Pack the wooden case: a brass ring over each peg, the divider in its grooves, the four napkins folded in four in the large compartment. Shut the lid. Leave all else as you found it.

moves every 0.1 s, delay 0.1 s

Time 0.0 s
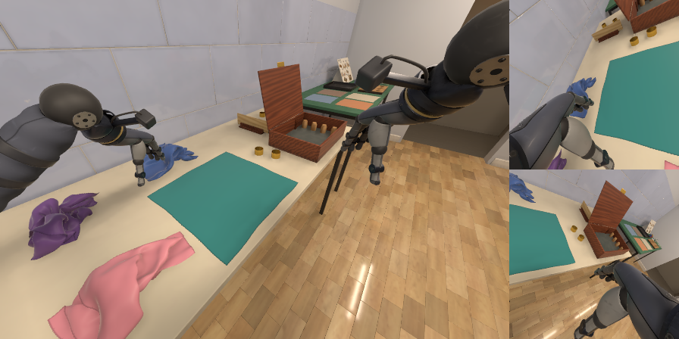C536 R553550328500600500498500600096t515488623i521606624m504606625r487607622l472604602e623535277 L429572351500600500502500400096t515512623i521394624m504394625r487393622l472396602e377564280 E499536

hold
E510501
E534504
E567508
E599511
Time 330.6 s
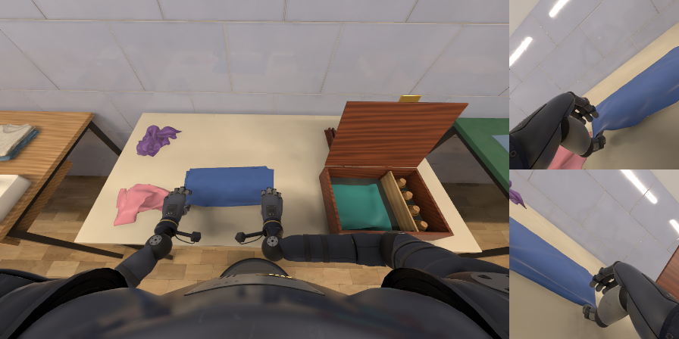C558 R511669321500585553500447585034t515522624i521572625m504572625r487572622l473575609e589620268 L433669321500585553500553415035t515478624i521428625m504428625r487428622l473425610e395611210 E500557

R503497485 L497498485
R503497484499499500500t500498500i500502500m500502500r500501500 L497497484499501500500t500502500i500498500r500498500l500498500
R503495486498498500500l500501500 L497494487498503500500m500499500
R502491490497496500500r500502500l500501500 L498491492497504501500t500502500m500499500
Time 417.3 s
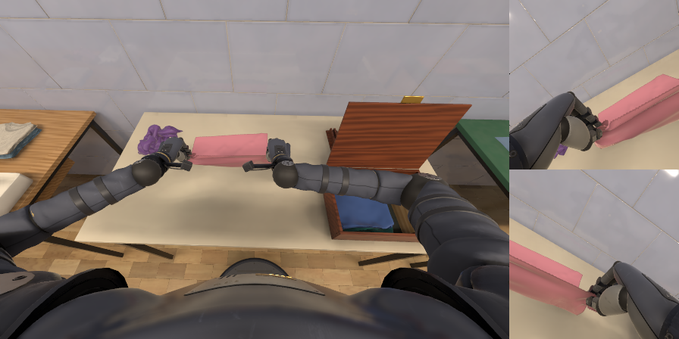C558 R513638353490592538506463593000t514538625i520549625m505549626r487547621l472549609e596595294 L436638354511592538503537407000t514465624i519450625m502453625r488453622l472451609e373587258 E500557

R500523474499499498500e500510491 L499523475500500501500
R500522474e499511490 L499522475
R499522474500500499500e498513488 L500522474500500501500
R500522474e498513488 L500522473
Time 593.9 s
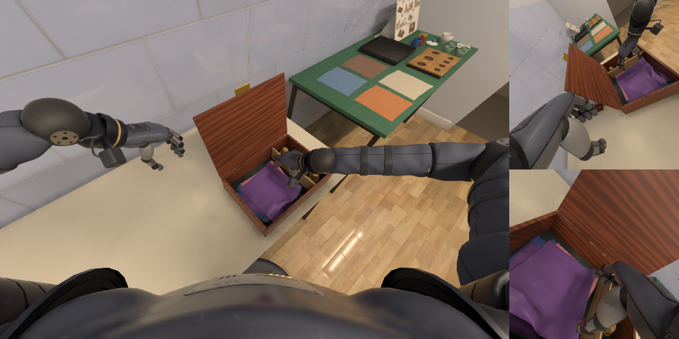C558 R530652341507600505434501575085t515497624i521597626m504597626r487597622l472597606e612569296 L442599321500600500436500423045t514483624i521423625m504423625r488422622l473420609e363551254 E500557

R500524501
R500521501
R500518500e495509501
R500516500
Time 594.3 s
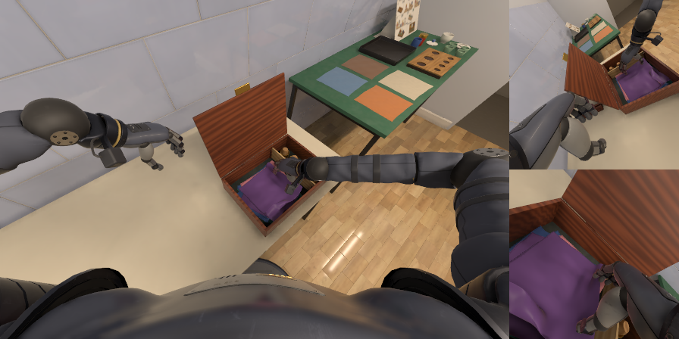C558 R530661341507600505434501575085t515497624i521597626m504597626r487597622l472597606e610574296 L442599321500600500436500423045t514483624i521423625m504423625r488422622l473420609e363551254 E500557

R500515500
R500513499
R500509499
R500506500m501500500
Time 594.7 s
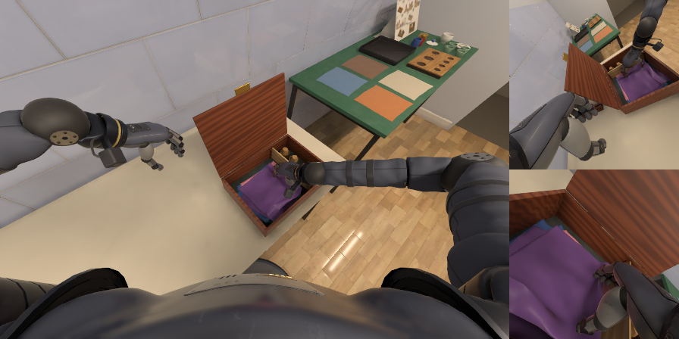C558 R530667341507600505434501575085t515497624i521597626m503597625r487597622l472597606e608578296 L442598321500600500436500423045t514483624i521423625m504423625r488422622l473420609e363551254 E500557

R501504500
hold
hold
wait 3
R500498500
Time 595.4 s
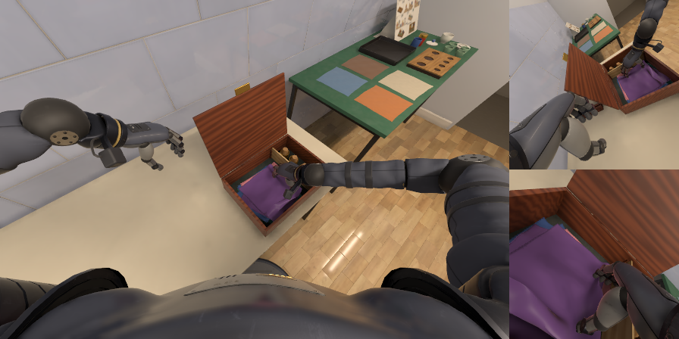C558 R530668341507600505434500575085t515497624i521597626m504597625r487597622l472597606e608578296 L442598321500600500436500423045t514483624i521423625m504423625r488422622l473420609e363551254 E500557

R500495500i499499499
R501489500
R501484500
R500479500
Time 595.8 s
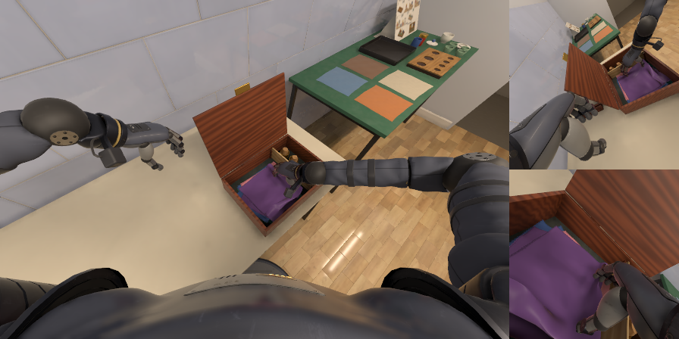C558 R531663341507600505434501575085t515497624i521596625m504597625r487597622l472597606e610576296 L442599321500600500436500423045t514483624i521423625m504423625r488422622l473420609e363551254 E500557

R499478499m500500499
R499476499e504483503
R499474499
R500473499i500501501
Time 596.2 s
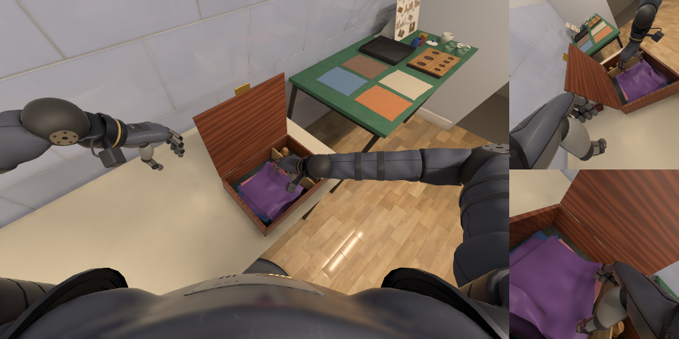C558 R530654341507600505434500575084t515497624i521596625m504597625r487597622l472597606e611571296 L442598321500600500436500423045t514483624i521423625m504423625r488422622l473420609e363551254 E500557

R500475498m500500501
R500481499
R500487500
R500493500
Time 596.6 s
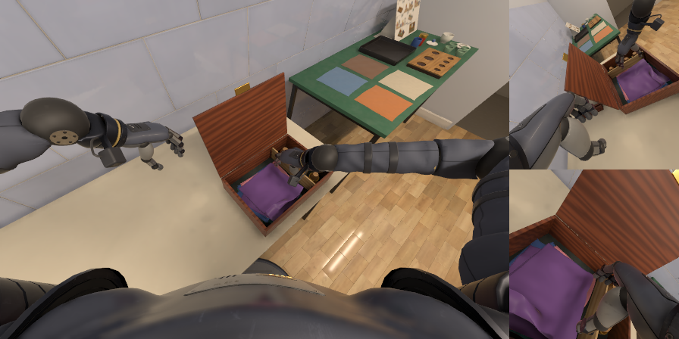C558 R530644341507600505434501575085t515497624i521597626m504597625r487597622l472597606e614564296 L442598321500600500436500423045t514483624i521423625m504423625r488422622l473420609e363551254 E500557

R500498500
hold
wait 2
R500501499500497500500l500501500
R500501497500494500500t500499500i500501500m500501500r500501500l500501499
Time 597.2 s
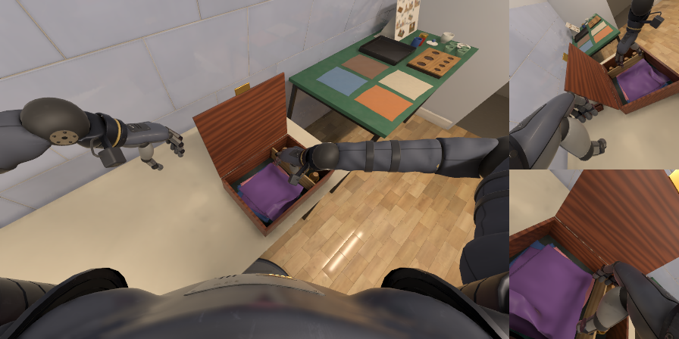C558 R530643340507600505434501575085t515497624i521597626m504597625r487597622l472597606e614564296 L442598321500600500436500423045t514483624i521423625m504423625r488422622l473420609e363551254 E500557

R501501496500489500500
R501502494499485500500t500499500m500502500r500502500l500503499
R501502493499483500500t500499500e499483504
R500502492499482500500t500499500i500501500
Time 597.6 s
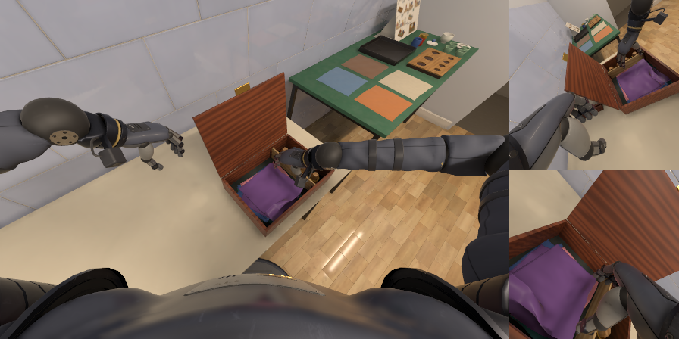C558 R530644338506600506421501561087t515496624i521598626m504598626r487599622l473597606e614559296 L442598321500600500436500423045t514483624i521423625m504423625r488422622l473420609e363551254 E500557

R500503493499483500500t500499500m500501500
R500503493498483500500t500499500i500501500m500501500r501501500l500501499e492482509
R501502492498482500500t500499500m500501500e493483508
R501502493499483500500t500499500i500501500m500502500r500502500l500502499e493488507
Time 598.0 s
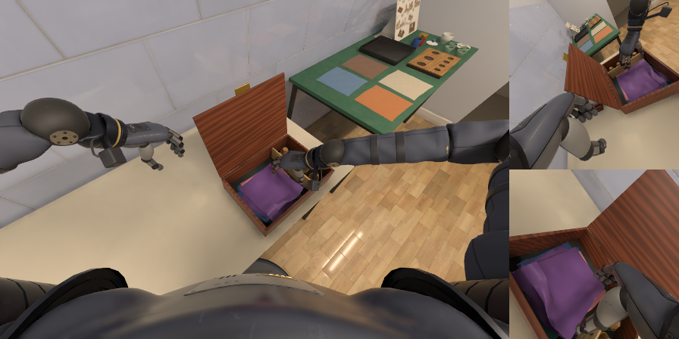C558 R530645335505600505409502541090t515494624i521599626m504599626r487600622l473599605e612553299 L442598321500600500436500423045t514483624i521423625m504423625r488422622l473420609e363551254 E500557

R501503493499483500500t500499500e496496504
R501503493499482500500t500499500i500502500m500502500r500502500e501507499
R500503492499482500500t500499500e505516495
R500502492499482500500t500499500l500501500e503517496
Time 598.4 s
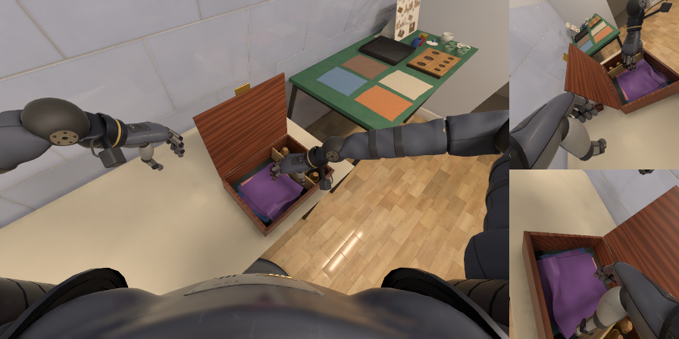C558 R531647332503600505401503512094t515493624i521602625m504601626r488602622l472601604e612553300 L442599321500600500436500423045t514483624i521423625m504423625r488422622l473420609e363551254 E500557

R501502492499482500500t500499500e502514497
R501502493499483501500t500499500i500501500m500501500r500501500e499514499
R500503492498483501500e498513500 L500500500
R500503493498482500500t500499500m500502500r500502500l499502499e495510503
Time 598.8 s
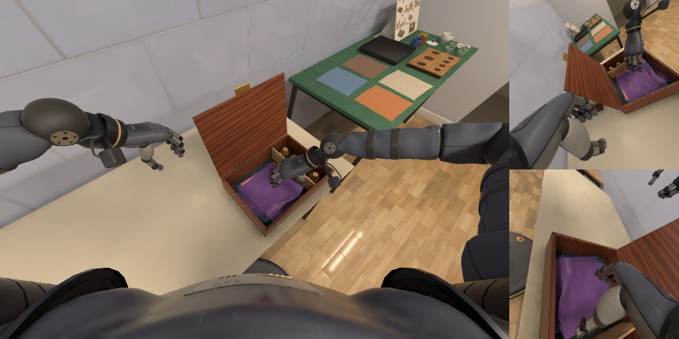C558 R531648329502600504401502486096t515491624i521602625m504602626r488603622l473601604e612559299 L442599321500600500436500423045t514483624i521423625m504423625r488422622l473420609e363551254 E500557

R500503493499482500500t500499500e494508504
R500502493499482500500t500498499i500503499r500502500e493506505
R501502493499483500500l500501499e493505505
R501503493499483500500m500502500l500501499e492504506
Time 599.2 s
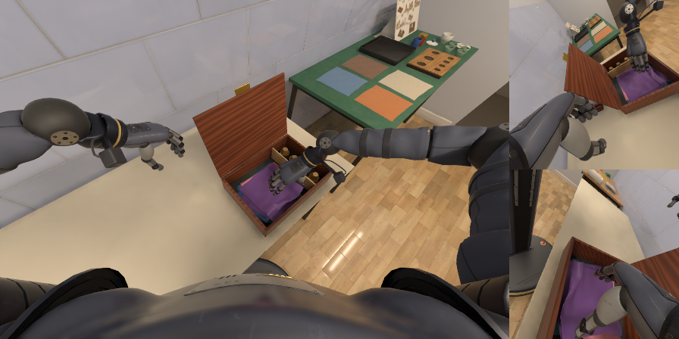C558 R531649326501600502407501462096t515490624i521602625m504604626r488605622l472602603e610562300 L442599321500600500436500423045t514483624i521423625m504423625r488422622l473420609e363551254 E500557

R501505493499484500500
R500507494499486500500
R500512496499490500500
R500517498500494500500
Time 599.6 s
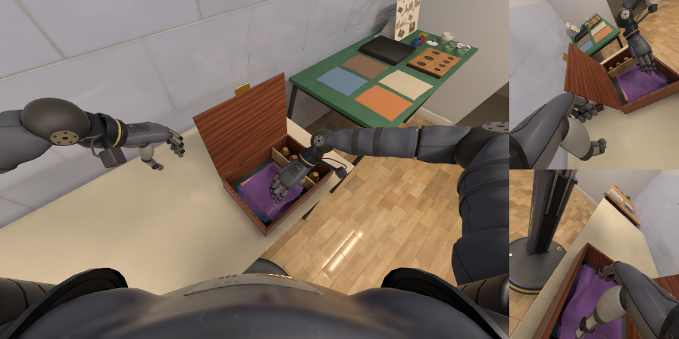C558 R531651323500600501420500440096t515489623i521604625m504605626r488605622l472600604e605565303 L442598321500600500436500423045t514483624i521423625m504423625r488422622l473420609e363551254 E500557

R500519499
R500520499
R500519500
R500517500
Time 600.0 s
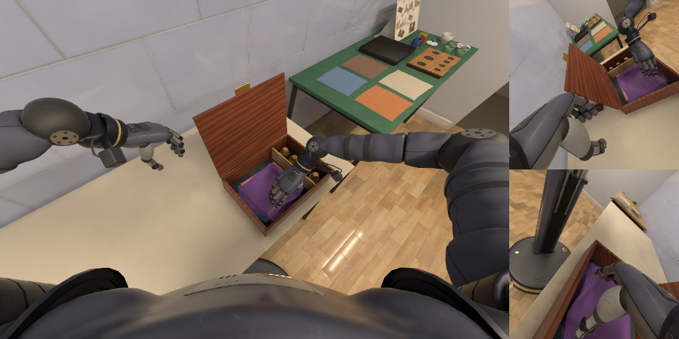C558 R531660322500600501422500437096t515489623i521604625m504605626r488605622l472600604e603571303 L442598321500600500436500423045t514483624i521423625m504423625r488422622l473420609e363551254 E500557

R500515499e494506502
R500513500
R501510500
R500507499
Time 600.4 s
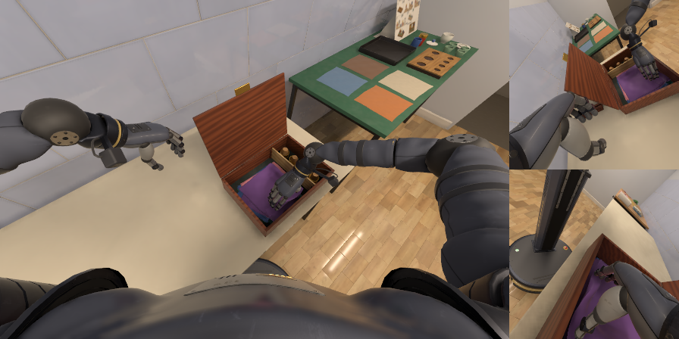C558 R531666322500600501422501437096t515489623i521604625m504605626r488605622l472600604e601573304 L442599321500600500436500423045t514483624i521423625m504423625r488422622l473420609e363551254 E500557

hold
hold
Rt501500500
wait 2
R500497500
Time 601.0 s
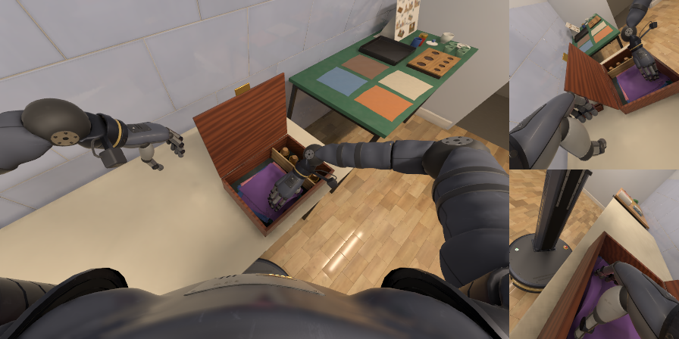C558 R531668322500600501422501437096t515488623i521604625m504606626r488605622l472600604e601574304 L442599321500600500436500423045t514483624i521423625m504423625r488422622l473420609e363551254 E500557

R500493500
R500487501
R500482500m500499500
R500479500t499500501
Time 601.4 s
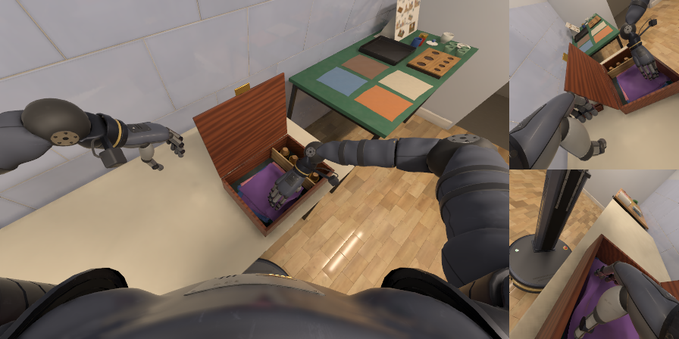C558 R531663322500600501422501437096t516489623i521604625m504606626r488605622l472601604e602572303 L442599321500600500436500423045t514483624i521423625m504423625r488422622l473420609e363551254 E500557

R500477501t499503501i500498500m500497499r500497500l500501499e505486501
R500475501499502500500t499507502m500499500r500494500l500499501e506485500
R501474502499503500500t500504501i500498500m500498500r500498500e507484499
R500474503499503500500t500506501i500502499m500498500r500498500
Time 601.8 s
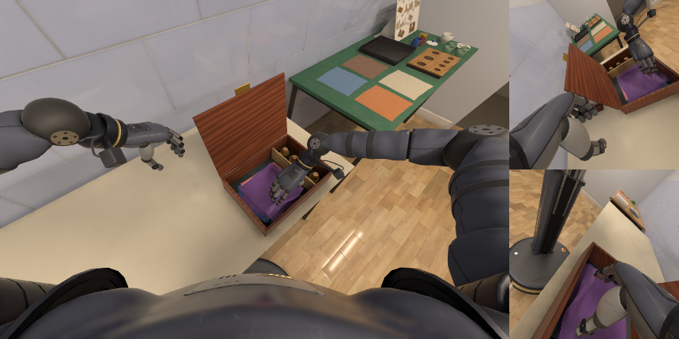C558 R531651323500600501421500439091t515494625i520598627m504603625r488601622l473599605e605564303 L442599321500600500436500423045t514483624i521423625m504423625r488422622l473420609e363551254 E500557

R500475503499504500500t500513502i500499500m500496500r500497500l500499501
R500477504499505501500t500501499i501502498m500495500
R500480505498506501500t500500499i501499498m500495500r500496500l500497502
R500482506498507502500i501501498m500495500r500496500
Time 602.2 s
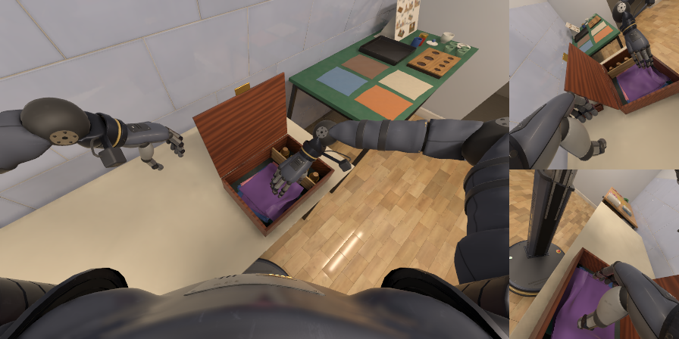C558 R531641324499600499417499445082t515500625i521596626m504598625r488598622l473597606e608560302 L442598321500600500436500423045t514483624i521423625m504423625r488422622l473420609e363551254 E500557

R501483507498508502500t500502499i500498499m500495500r500496500l500497501
R501484506498508502500t500502500i500499500m500499500r500496500e506492496
R500484506497508502500t500510501i500493501m500498500r500494500l500496502
R500484507497508502500t500502500i500498500m500499500
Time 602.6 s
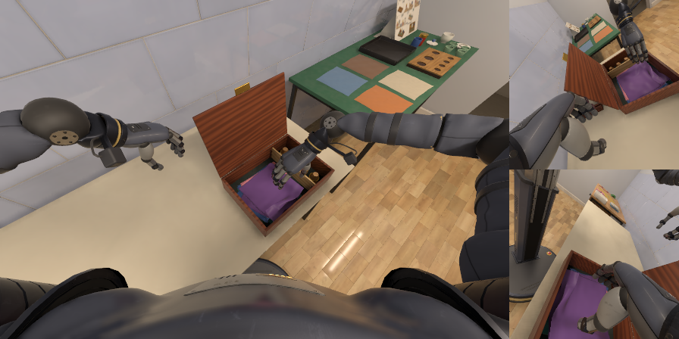C558 R531635327496600496411495454078t515501624i521594625m504594625r488593622l473594607e611557300 L442598321500600500436500423045t514483624i521423625m504423625r488422622l473420609e363551254 E500557

R501484507498508501500t500508500i500496500m500497500r500496500l500497501
R501484507498508501500t500499499m500497500l500497501
R501484506498508502500t500503500i500495500m500495500r500496500l500495501
R501484506498508502500t500502500i500495500m500495500r500496500
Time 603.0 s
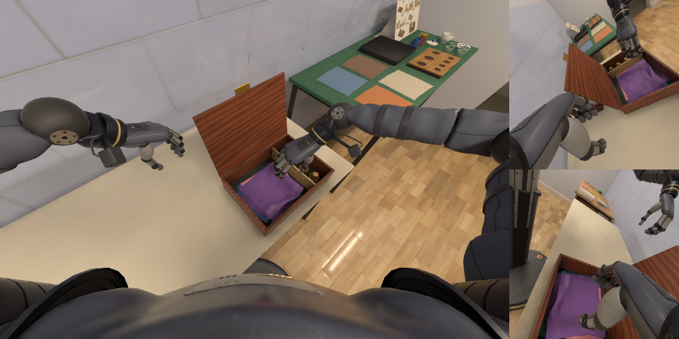C558 R531627330493599493406491467067t515507624i521588626m504590625r488587622l472589609e614555298 L442598321500600500436500423045t514483624i521423625m504423625r488422622l473420609e363551254 E500557

R500484507497508502500t500504500i500496500m500495500r500495500l500495500e504491497
R500484507497508502500t500503500i500495500m500495500r500496500e503492497 Le499498501
R500484507498508502500t500504500i500495500m500495500r500495500l500496500
R501484506498508502500t500504500i500495500m500495500r500496500l500497500
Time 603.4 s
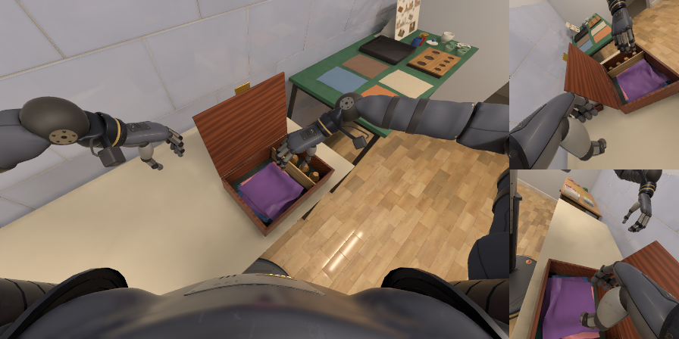C558 R531620333489599491403487478058t515511625i521583625m504584625r488582622l473583609e615552296 L442598321500600500436500423045t514483624i521423625m504423625r488422622l473420609e363551254 E500557

R501484506498508502500t500504500i500495500m500495500r500495500l500496500
R501483506498508502500t500504500i500495500m500495500l500496500
R500484506497508502500t500504500i500495500m500495500r500495500l500496500
R500484507497508502500t500504500i500496500m500495500l500496500
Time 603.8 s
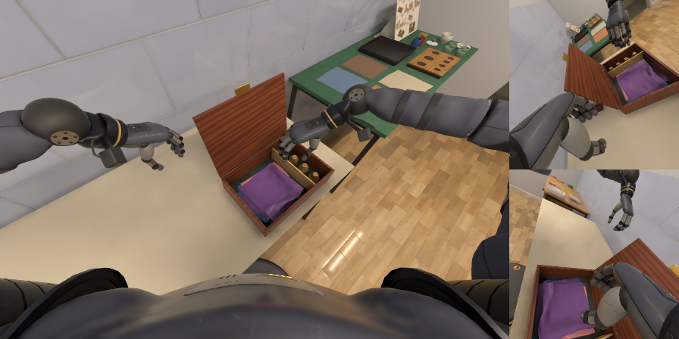C558 R531612336484598488402483492045t515516625i521576626m504577625r488576622l472578609e617550294 L442599321500600500436500423045t514483624i521423625m504423625r488422622l473420609e363551254 E500557

R501484507498508501500t500504500i500495500m500495500r500495500l500496500
R501484506498508501500t500504500i500496500m500495500l500496500e503490496
R500485505498507502500t500505500i500496500m500495500r500496500l500497500
R500489505498505502500t500505500l500498500
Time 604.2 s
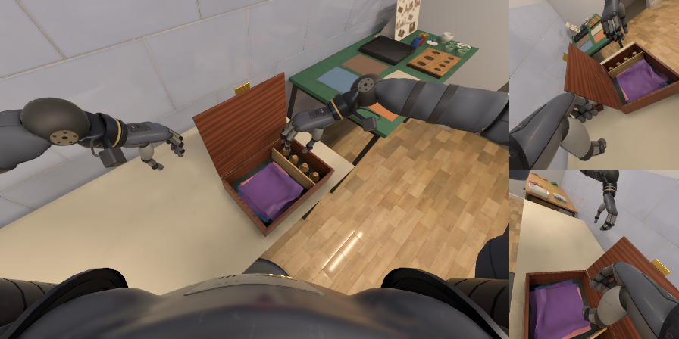C558 R531605338481597487402481504034t515521625i521570626m504571625r488571622l472573609e619546292 L442598321500600500436500423045t514483624i521423625m504423625r488422622l473420609e363550254 E500557

R500493503499504501500t500508498i500495499
R501496502t500502500i500499500
Ri500501500
R500500500
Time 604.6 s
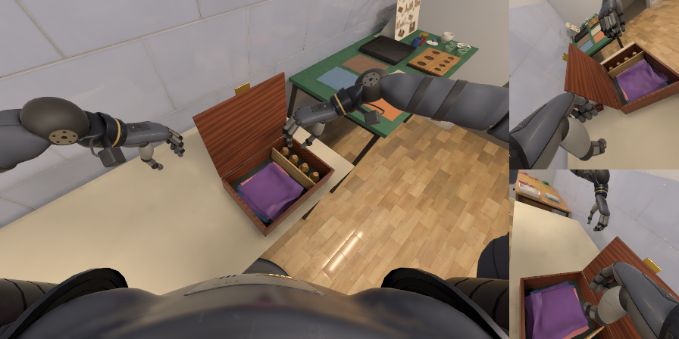C558 R532603339479597487402480508027t515526624i521568625m504569625r488570622l472572609e619546292 L442598321500600500436500423045t514483624i521423625m504423625r488422622l473420609e363550254 E500557

Rt500499500
hold
R499499502
R496496508501501499500
R491491516502502498500e490500511
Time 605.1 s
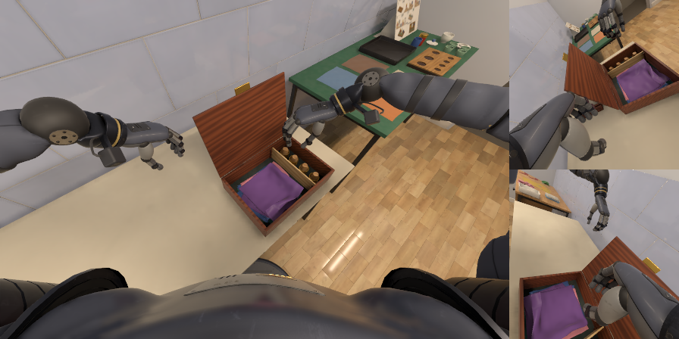C558 R531602341480597488402481509030t515524624i521569625m504569625r488570622l472572609e618546293 L442598321500600500436500423045t514483624i521423625m504423625r488422622l473420609e363550254 E500557

R485486524503502497500e485506517
R479482531503504496500e479508522
R474477536503506497500e475505523
R470473539503509498500e470508525 Le500504500
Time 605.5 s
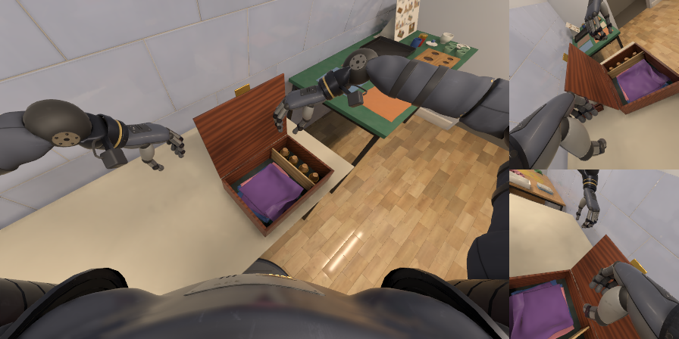C558 R522595354484598493402485514030t515524624i521569625m504569625r488570622l472572609e609548301 L442599321500600500436500423045t514483624i521423625m504423625r488422622l473420609e363551254 E500557

R467467541502512500500e466511525 Le500500500
R466466539499514502500e462512524
R466468536497516504500e460515522
R468471534494518506500e458516520
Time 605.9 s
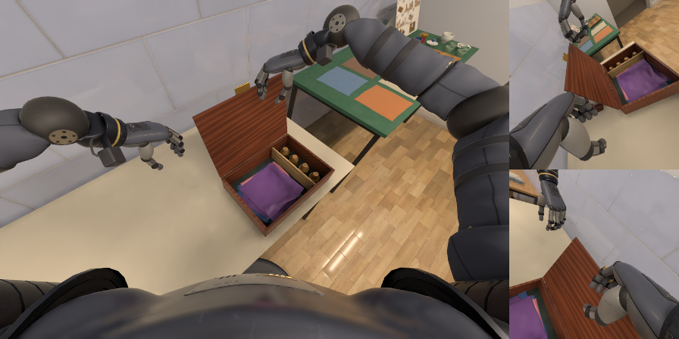C558 R509582369482598495406484530030t515524624i521569625m504569625r488570622l472572609e598552310 L442598321500600500436500423045t514483624i521423625m504423625r488422622l473420609e363550254 E500557

R471476530491519507500e459516516
R474483526488518508500e460517512
R478490521487517508500e464515509
R482496516486516507500e468514506
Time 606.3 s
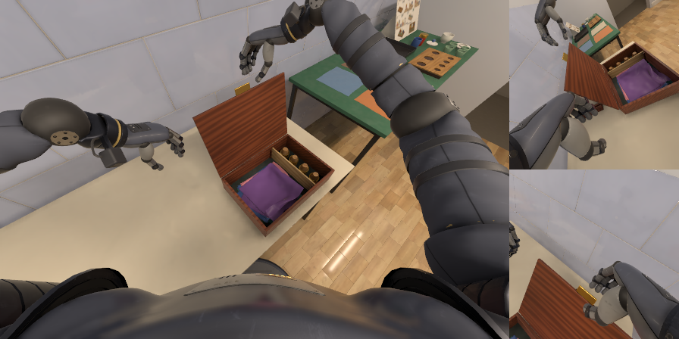C558 R496573382468594486420482557030t515524624i521569625m504569625r488570622l472572609e579559317 L442599321500600500436500423045t514483624i521423625m504423625r488422622l473420609e363550254 E500557

R485500512487514506500e474512503
R489503508489510505500e478509503
R492503505492507503500e484507501
R496503502495504501500
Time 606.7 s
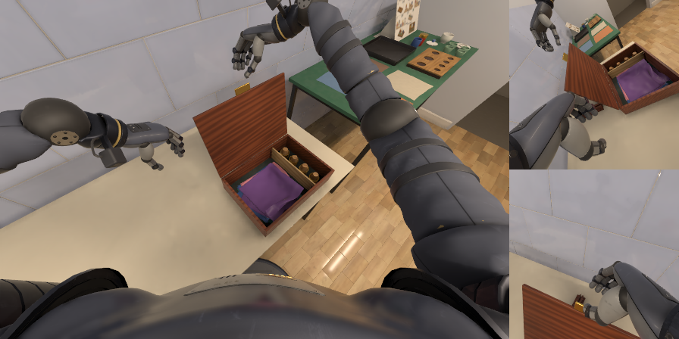C558 R490573386457587475433488573030t515524624i521569625m504569625r488570622l472572609e567564319 L442599321500600500436500423045t514483624i521423625m504423625r488422622l473420609e363550254 E500557

hold
hold
R500499500
hold
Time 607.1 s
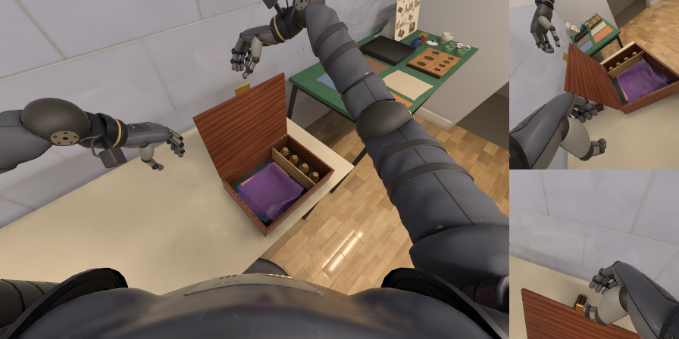C558 R489573386457586474435490575030t515524624i521569625m504569625r488570622l472572609e565565319 L442599321500600500436500423045t514483624i521423625m504423625r488422622l473420609e363550254 E500557

R500501500t500502500i500499500l500499500
R500504500t500501500
R500508500r500499500l500498500
R500513500t500505499i500497500m500498500
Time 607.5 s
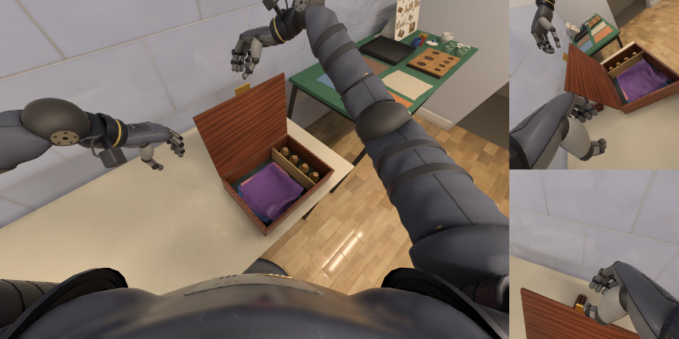C558 R489575386457586474435490575028t515526624i521568625m504569625r488569622l472571609e565566319 L442599321500600500436500423045t514483624i521423625m504423625r488422622l473420609e363550254 E500557

R501517500501500501500t500502500m500497500r500497500l500498500
R501518499t501508498i500496499m500498499l500498500
R501517498t500501501i500498500m500497500r500496500l500497500
R501515498t500504500i500497500m500499500
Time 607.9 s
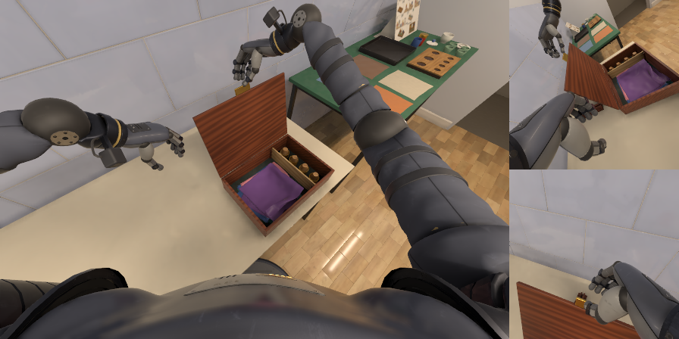C558 R489583386456586475435489575019t516531623i521564625m504566625r488566622l472568609e566571317 L442599321500600500436500423045t514483624i521423625m504423625r488422622l473420609e363550254 E500557

R502513498t501510497i500494498m500497499l500498500
R502510498t500501500i500499500m500499500
R502506499t500507498i500497499m500497499r499495500l500494500
Rt500513496i500494499m500496499
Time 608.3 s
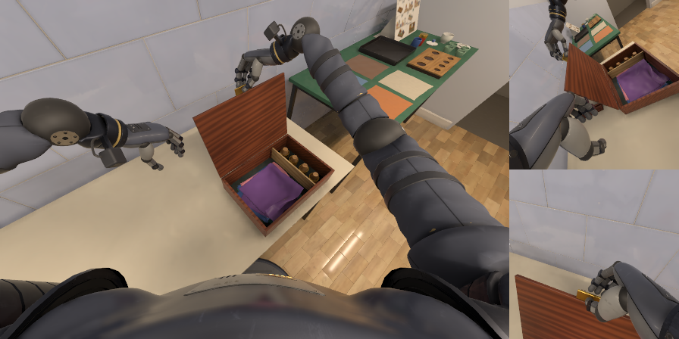C558 R490587386456586475435489575013t516535623i521561624m504564625r488564622l472566609e567574316 L442599321500600500436500423045t514483624i521423625m504423625r488422622l473420609e363550254 E500557

R500501500t501515495i499492498m500496499
Rt499492502i500505501m500501501r500503500l501504500
Rt498489503i500508502
Rt498488502
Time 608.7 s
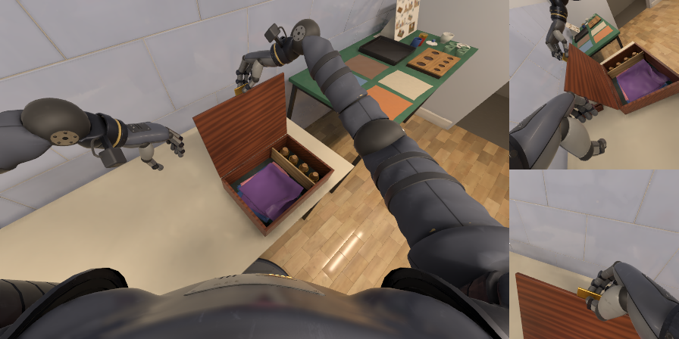C558 R490587385456586475435489575010t516535623i521560624m504562624r487562622l472564610e567574316 L442598321500600500436500423045t514483624i521423625m504423625r488422622l473420609e363550254 E500557

R501499498t499496501i500502501
R504498495501500501500t500501499
R507497492i500499500
R508497490502500502500t500502500
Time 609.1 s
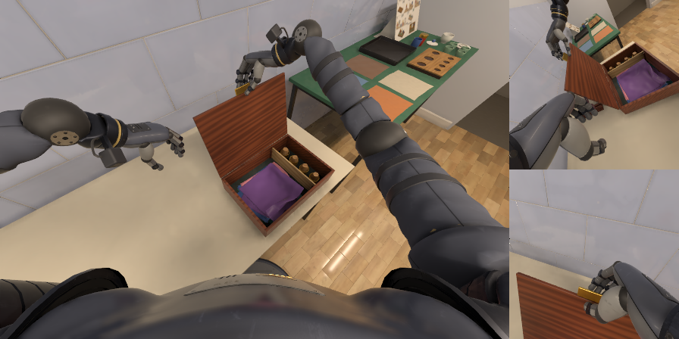C558 R491587384455586476435488575019t515529624i521564626m504563625r487564622l473566609e570576315 L442599321500600500436500423045t514483624i521423625m504423625r488422622l473420609e363550254 E500557

R511497487503500503500t500501500
R513497485503500503500
R516496482504500503500
R519497478504500504500
